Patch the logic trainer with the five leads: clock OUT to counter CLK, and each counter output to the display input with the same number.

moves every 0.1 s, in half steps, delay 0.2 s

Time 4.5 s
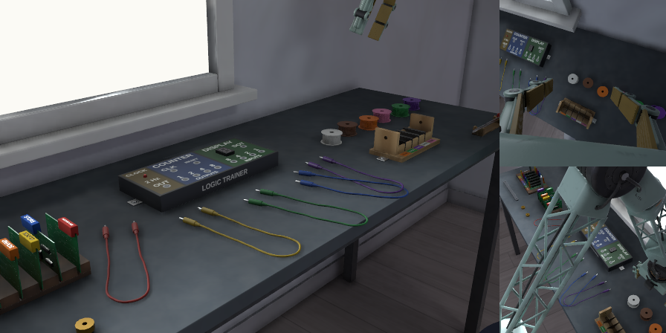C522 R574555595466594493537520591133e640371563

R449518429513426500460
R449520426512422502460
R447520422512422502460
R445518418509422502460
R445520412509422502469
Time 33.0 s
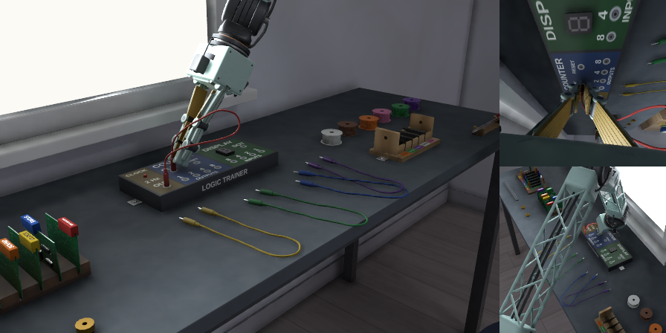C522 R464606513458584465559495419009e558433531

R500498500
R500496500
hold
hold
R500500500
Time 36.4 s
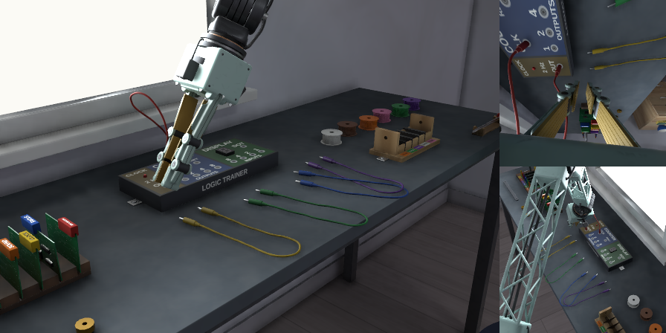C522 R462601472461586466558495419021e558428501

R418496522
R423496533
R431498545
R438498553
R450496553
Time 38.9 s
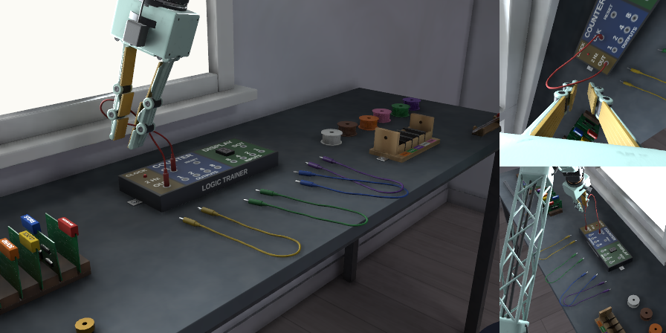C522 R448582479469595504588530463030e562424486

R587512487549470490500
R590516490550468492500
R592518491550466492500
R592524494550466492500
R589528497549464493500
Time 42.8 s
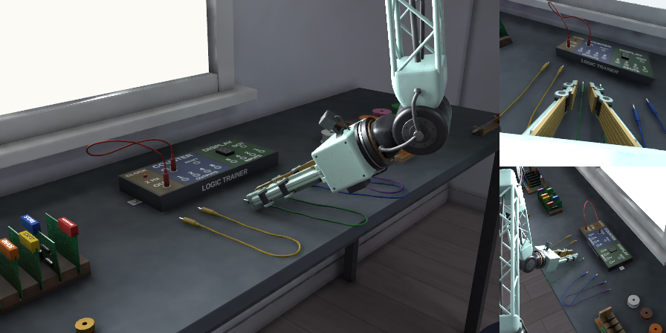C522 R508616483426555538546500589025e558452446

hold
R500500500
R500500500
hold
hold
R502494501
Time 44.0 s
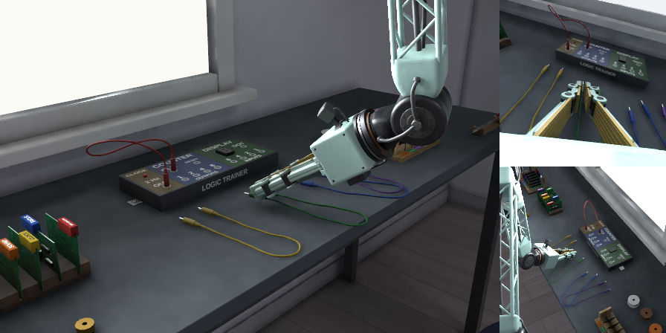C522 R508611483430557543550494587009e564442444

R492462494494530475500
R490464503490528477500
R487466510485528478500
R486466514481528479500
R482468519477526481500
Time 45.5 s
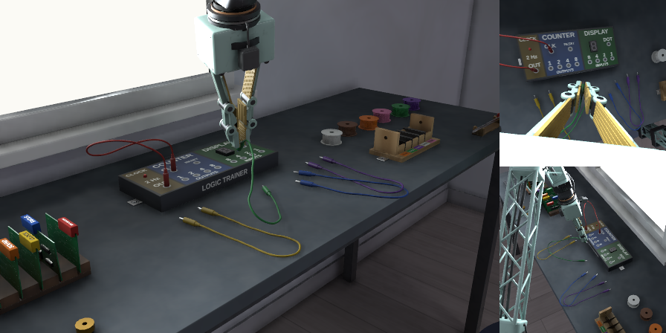C522 R495589498503597526589486543009e567416486

R474512548449518487500
R478516549442518489500
R480520548437516493500
R481524543440514495500
R481530536447512499500
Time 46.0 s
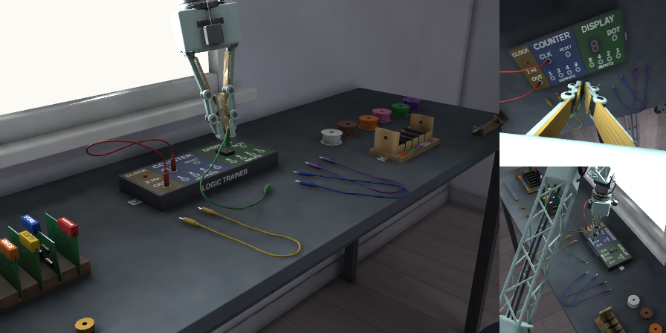C522 R487590510516597483594490533009e560427517

R487532523463508501500
R493530515482504501500
R499522504
R499516502
R500510500
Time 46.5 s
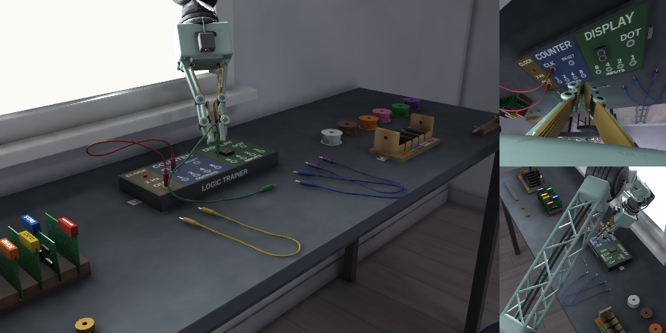C522 R482597519515583446596501527009e554447542

hold
hold
R502502501
hold
hold
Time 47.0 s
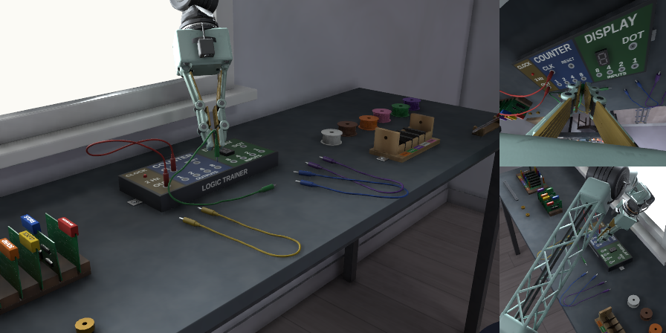C522 R482599519515583446596501527009e553448542

hold
R500506500
R500512500
R500516500
R500514500
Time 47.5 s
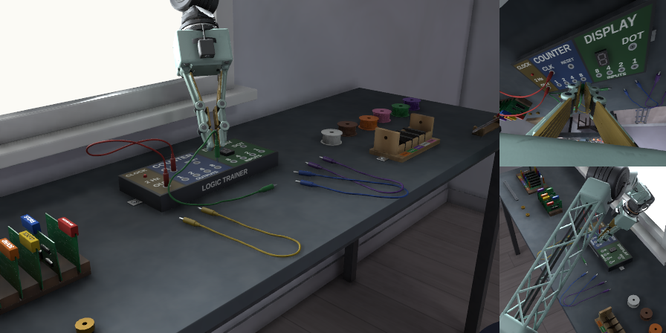C522 R482600519515583446596500527009e553449542

R500510500
R500508500
R500506500
hold
hold
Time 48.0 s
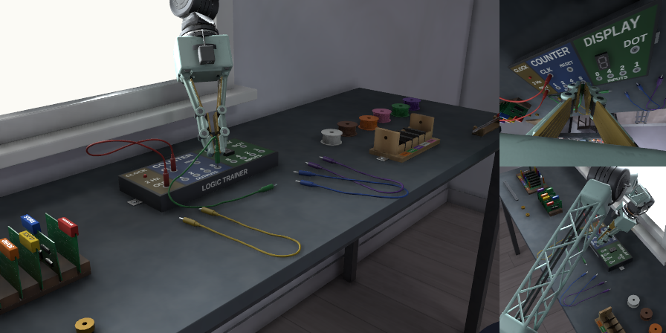C522 R482603519515583446596500527009e552451542

R500510500
R500516500
R500522500
R500522500
R500524500
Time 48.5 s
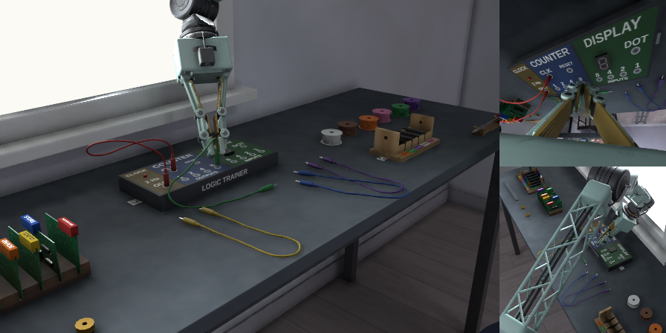C522 R482604519515583446596500527009e552452543

R501526498
R501524498
hold
hold
R501512498
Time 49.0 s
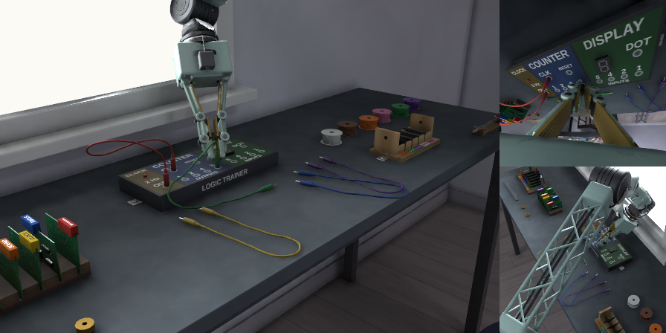C522 R482606519515582444596501527009e551455543

R501506498
R501500498
R500498500
R500496500500500500500
hold
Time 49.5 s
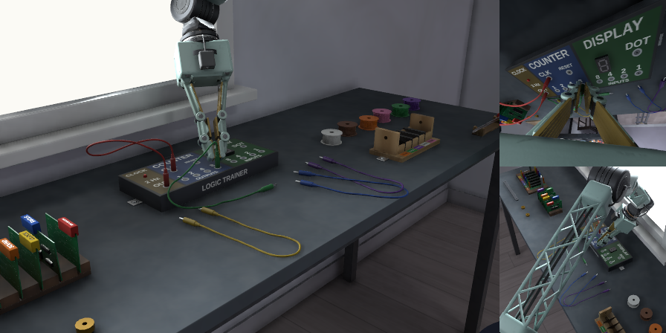C522 R482606519514583446596501527009e552453543

hold
R500500500500500500500
hold
hold
hold
R500500500500500500511
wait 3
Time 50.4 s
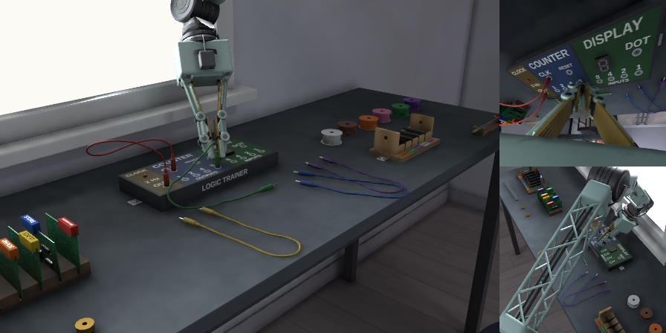C522 R482606518514583446596501527009e552453542

hold
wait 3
R500490500500500500509
R502476501
R502462501
R503452500501502498500
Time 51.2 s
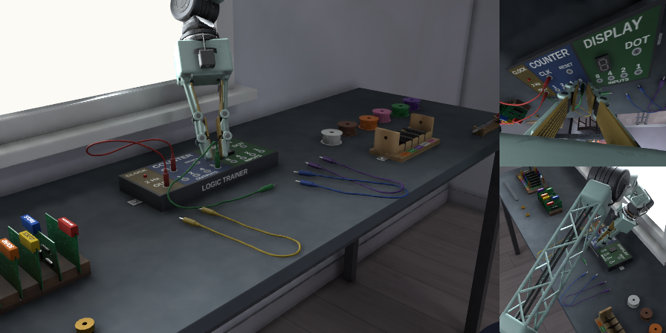C522 R482604518514583446596501527021e552452542

R507448495514508496500
R512446492527514491500
R518448484538520487500
R519456482547524486500
R522462479551524484500
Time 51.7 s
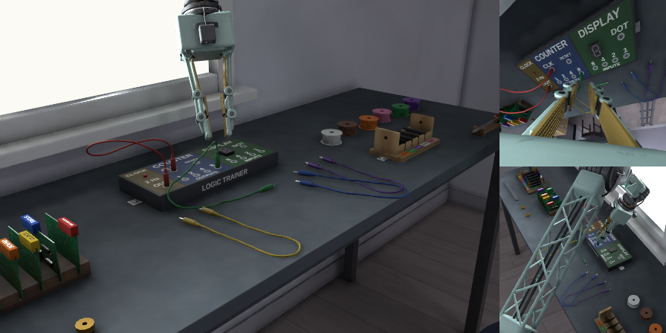C522 R484591517514589456598494518029e557438537

R522468476551524484500
R522474476551524484500
R524480473551524484500
R524484470552526483500
R526492467555528482500
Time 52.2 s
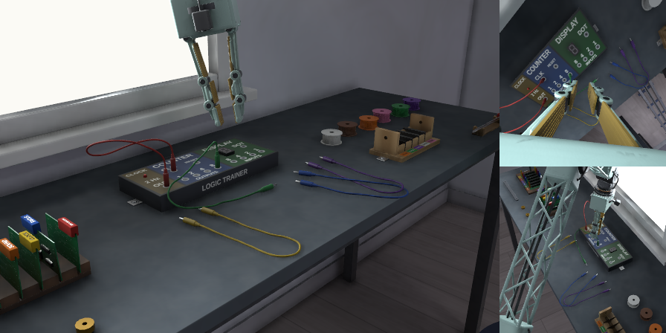C522 R490582512520598493597479487029e562422515

R526500464558528482500
R524508463561528482500
R522518463562530480500
R518526468559530481500
R514532473552526483500
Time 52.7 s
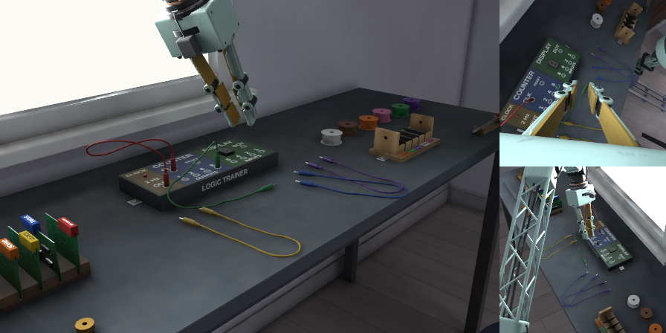C522 R497581503538587531585481451029e558431489

R510538478548522485500
R511550480542520485500
R508562483536518487500
R507568491525510492500
R508570496511504496500
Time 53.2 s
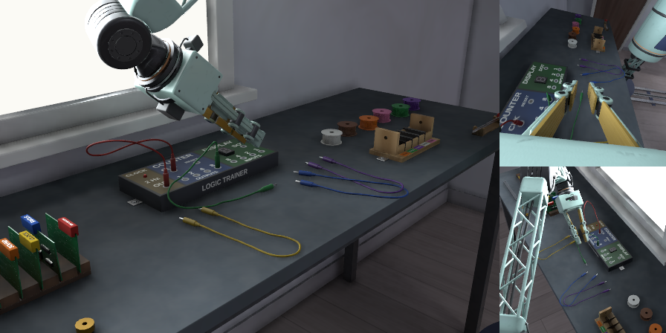C522 R500591496558562552569496427029e546465472

R507562501
R503550502
R503532500
R502516501
hold
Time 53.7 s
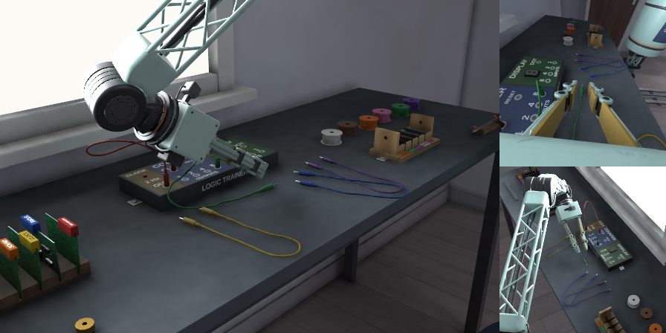C522 R501607495562556554566500425029e541489469

R500502500500500500500
hold
hold
hold
R506510505
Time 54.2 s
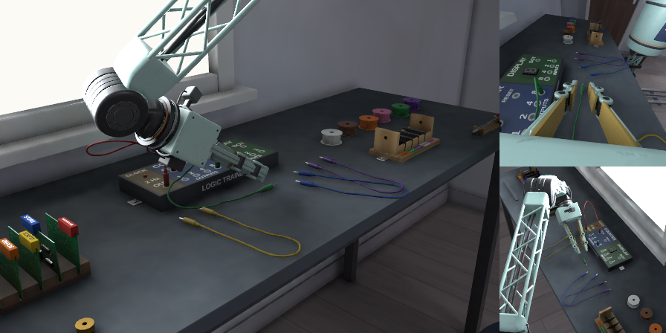C522 R501607495562556555566500425029e541489469

R513522510
R519532515500498500500
R520536516
R517530514
R511520509
R505510504
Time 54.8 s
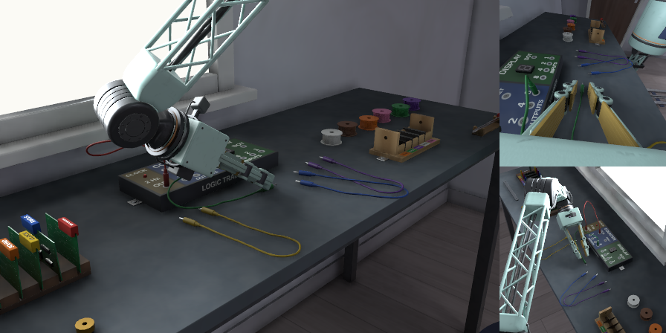C522 R505614498562556555567500426029e541490470

hold
hold
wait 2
R500502500500500500490
R500502500500500500490
R500502500499500502490
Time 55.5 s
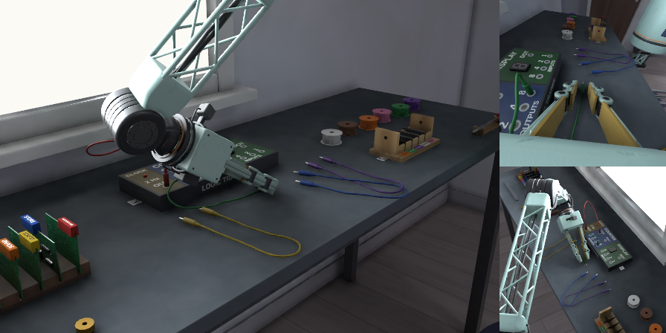C522 R507616499562556555567500426029e541490471

R501500498499500502480
hold
R498500499
hold
hold
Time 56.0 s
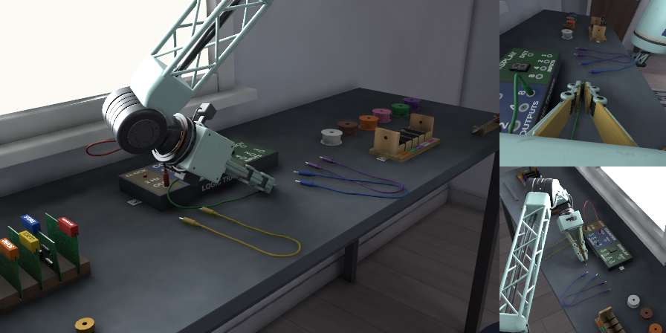C522 R507616499561557555567500426009e541489471

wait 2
R500492500
R500482500
R502468501492496501500
R500458503482490503500
R501452506473486509500
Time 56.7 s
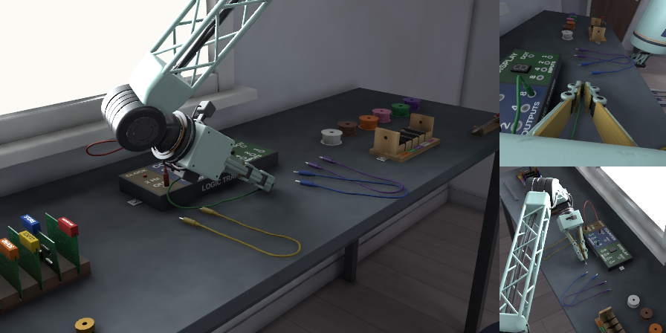C522 R507615499561557555567500426009e541488471

R497454507466484511500
R497454510460482512500
R493454515454480512500
R489452520452478513500
R486454524448476514500
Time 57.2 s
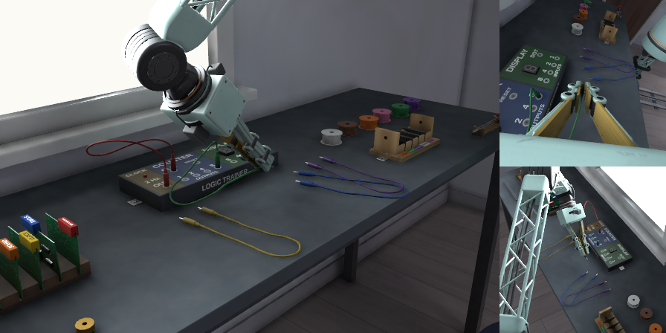C522 R506603501549573547578488438009e547458476

R481456531446474516500
R477464535446474516500
R477472535449476513500
R477482535450476511500
R477488535452478513500
